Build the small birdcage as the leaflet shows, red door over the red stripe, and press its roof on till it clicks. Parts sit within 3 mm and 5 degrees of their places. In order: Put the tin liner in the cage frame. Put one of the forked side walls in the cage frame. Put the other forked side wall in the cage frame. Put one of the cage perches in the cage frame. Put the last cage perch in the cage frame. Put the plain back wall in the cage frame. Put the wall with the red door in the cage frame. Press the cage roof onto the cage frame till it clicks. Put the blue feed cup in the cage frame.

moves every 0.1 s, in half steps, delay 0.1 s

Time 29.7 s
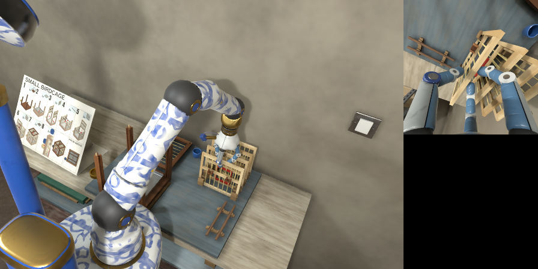C540 R542729482499600499545501589030t500477647i520511647m480512646e499623429

Rt500511499
Rt500512498
Rt500514496
Rt500514495
Rt500514495i498498499m502498500
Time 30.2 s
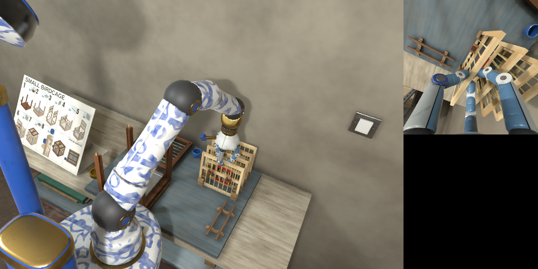C540 R542729483499600499545501589015t500490646i516510647m484510647e499623429

Rt500514494i498496498m502496499
Rt500515493i497493497m503493498
Rt500514493i497490496m503490497
Ri497488496m503488496
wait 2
R500482500
R500460500
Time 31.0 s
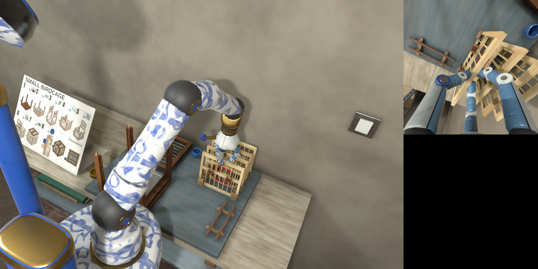C540 R542729482499600499545501589014t500492647i516511647m485510647e499623429

R500438500500498500500
R495424499500496500500
R476418498500486500500
R452414497500476500500
R432418498498470501500
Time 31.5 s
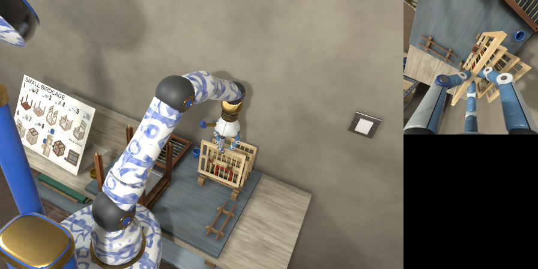C540 R539711482499600500539500592014t500492647i516511647m485511647e494617424

R418426498498466501500
R414434499498464501500
R412438500498462501500
R413440501498460501500
R414444503498460501500
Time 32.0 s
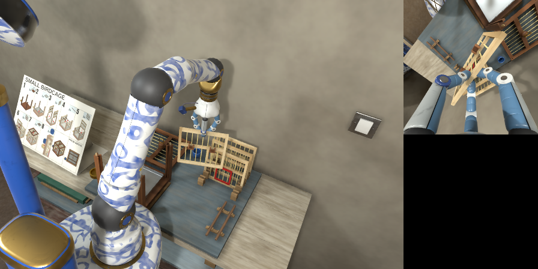C540 R518693482500600499508501600014t500492647i515511647m485511647e481608415

R415446505498462501500
R415450505499462503500
R418452506499462503500
R419454507498462501500
R418454510500462500500
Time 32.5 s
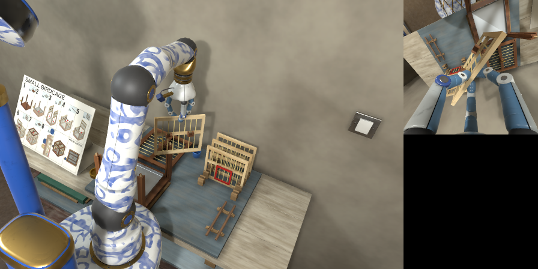C540 R496679484500600499473501596014t500492647i515511647m485510647e471604408

R418456510500462500500
R415460509499462503500
R413462513499460503500
R409466515498460501500
R405470515500462500500
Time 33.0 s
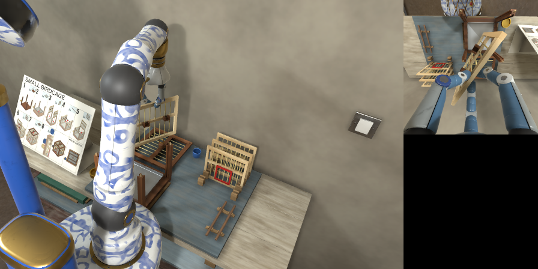C540 R474668487500600499441501581014t500492647i515511647m485510647e466603406

R401478515500462500500
R396484516501462502500
R395498518501464502500
R402514517499468503500
R420528513498474501500
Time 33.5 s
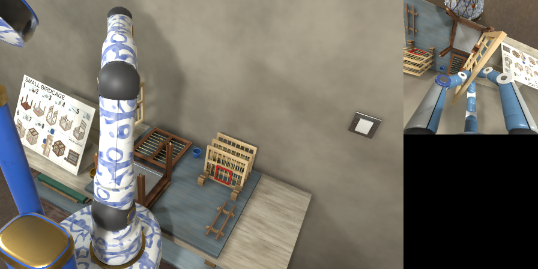C540 R448665492501600499418501557014t500492647i515511647m485510647e463604411

R441534510500480500500
R466536505501486502500
R485530502501492502500
R497518499501496502500
hold
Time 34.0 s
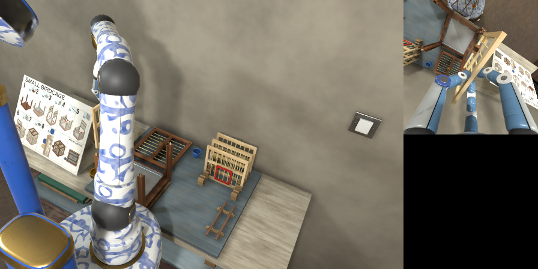C540 R437673494501600498411501545014t500492647i515511647m485510647e462606417

R500498500
hold
hold
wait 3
R500510500498500497500
R500518500499500494500
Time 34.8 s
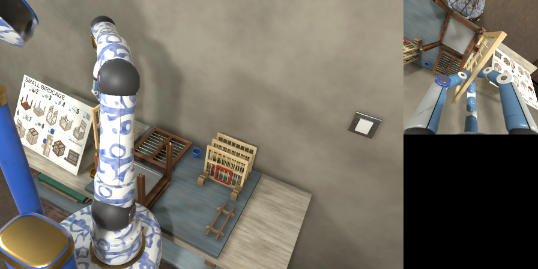C540 R437674494500600499411501545014t500492647i515511647m485510647e462606417

R500520500
R500516500
R500510500
hold
hold
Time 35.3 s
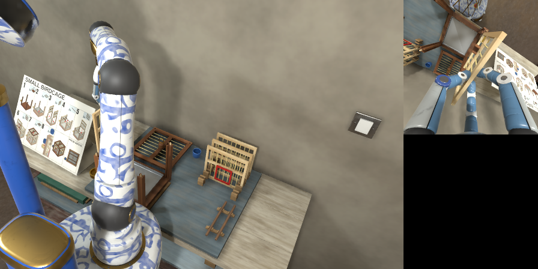C540 R437678494503600498411504545014t500492647i515511647m485510647e462607418

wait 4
R502502499
R502506499
R500510500
R499516498
R499528498
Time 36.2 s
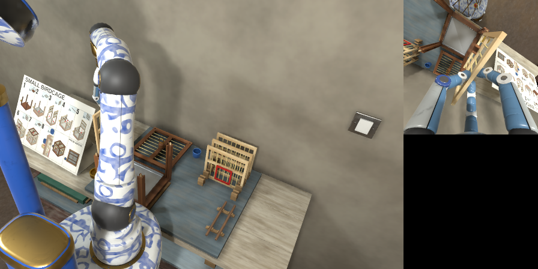C540 R437680494503600498411504545014t500492647i515511647m485510647e462607418

R500540500
R500552500
R500560500
R500570500
R500580500500500500500
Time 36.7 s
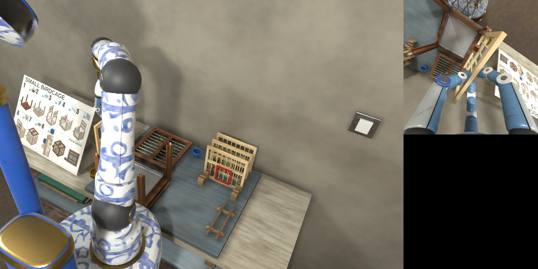C540 R436692494503600498411504545014t500492647i515511647m485510647e462608421

R500586500
R502586499
R502584499
R500580500
R500564500
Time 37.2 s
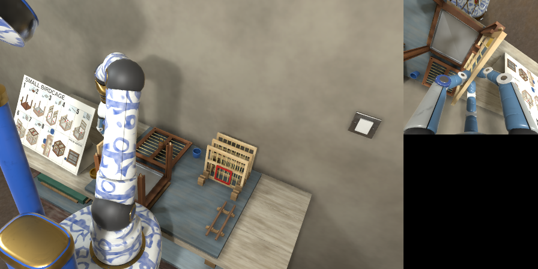C540 R437715493503600497411504545014t500492647i515511647m485510647e463612429

R502544499
R500524500
R500512500
Ri499497500m500497499
Ri499495500m501495499
